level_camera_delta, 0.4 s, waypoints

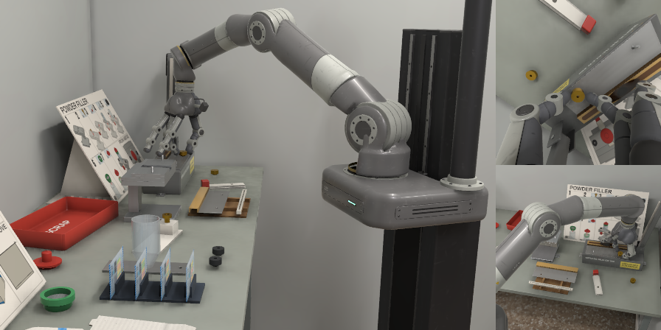R -196 393 1962, -4 100 -4, -73 -5 -68, 27, tips 0 -27 175, 30 108 171, 0 23 177, -30 109 168. Base. Camera 493, 0 22 98, 100 -2 0

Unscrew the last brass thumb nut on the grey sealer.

R500501500500593500495t500503501i500517486m500497501r500515488 B500500500
